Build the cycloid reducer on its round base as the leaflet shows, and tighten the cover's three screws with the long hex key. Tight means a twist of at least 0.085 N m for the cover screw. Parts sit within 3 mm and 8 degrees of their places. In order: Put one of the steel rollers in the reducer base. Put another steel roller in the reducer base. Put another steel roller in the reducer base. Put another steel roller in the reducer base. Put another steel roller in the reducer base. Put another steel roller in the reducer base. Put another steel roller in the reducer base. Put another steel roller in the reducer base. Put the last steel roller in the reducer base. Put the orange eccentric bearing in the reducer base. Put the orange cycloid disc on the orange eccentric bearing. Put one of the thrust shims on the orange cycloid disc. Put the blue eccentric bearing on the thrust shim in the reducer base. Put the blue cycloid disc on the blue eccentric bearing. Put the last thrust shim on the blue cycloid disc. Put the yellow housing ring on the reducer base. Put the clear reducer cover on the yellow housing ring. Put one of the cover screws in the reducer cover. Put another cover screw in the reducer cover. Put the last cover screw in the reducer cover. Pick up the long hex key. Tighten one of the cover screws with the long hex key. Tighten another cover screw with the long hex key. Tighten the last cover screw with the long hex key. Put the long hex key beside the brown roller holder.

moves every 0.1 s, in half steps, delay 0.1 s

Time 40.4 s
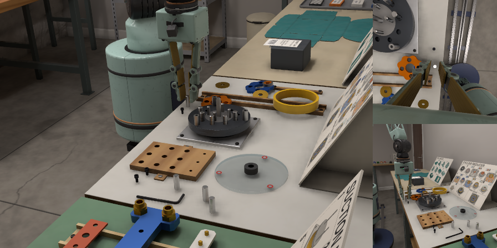C525 R494635590500600500413500550025e480446642

hold
hold
hold
R500496500
R500486500
R503468491500496500500
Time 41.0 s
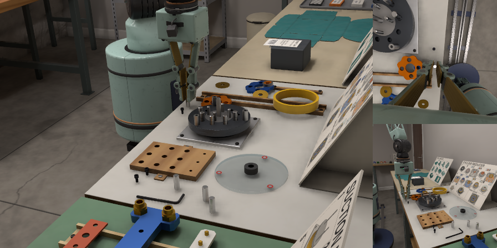C525 R494635590500600500413500550010e480445642

R509448476500488500500
R521442451500480500500
R533450424501474501500
R543468403501468501500
R545484394500466500500
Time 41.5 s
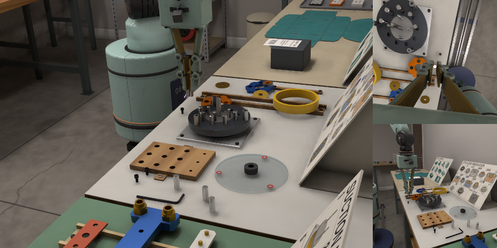C525 R498623581500600500408500538010e480443647

R541500401497468497500
R533510421497472497500
R521514448496480499500
R511512474496490499500
R503506494
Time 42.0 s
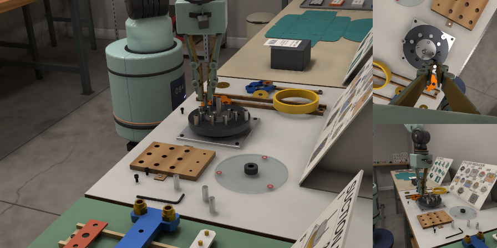C525 R507622559499600502401499513010e485451633

hold
R500500500499500499500
R500502500
hold
hold
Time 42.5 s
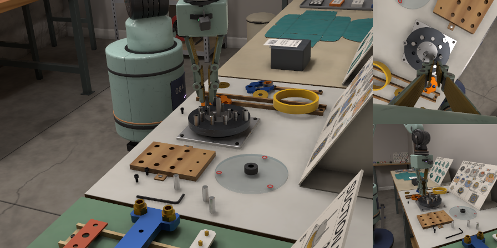C525 R507623558500600500401500512010e485451633

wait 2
R500504500
R500510500
R500516500
R501518501
R501516501
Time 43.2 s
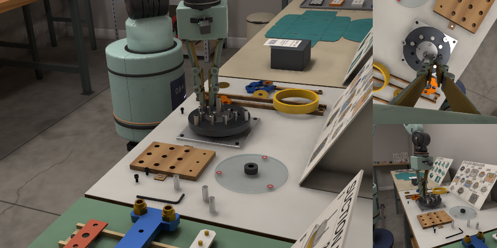C525 R508626558500600501401500512010e485451632

R500512500499500501515
R500504500500500500505
R500502500
hold
R500496500
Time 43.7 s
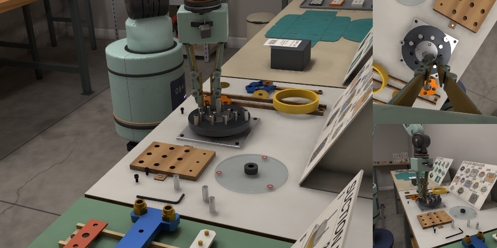C525 R508628558500600500401500512016e486452630

R500478500
R500456497500500500510
R495432485
R492420468500502500500
R484424441500504500500
